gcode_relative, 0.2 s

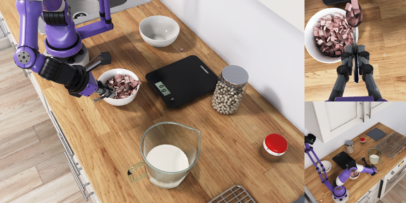R 288 24 115, 0 66 -75, 99 -10 -8, 6. Camera 813 -199 770, -51 37 -78, 53 85 5

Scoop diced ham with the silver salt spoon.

G91 G1 X32.7 Y1.5 Z12.7 A0.1 B-0.7 C-11.6 S0.0
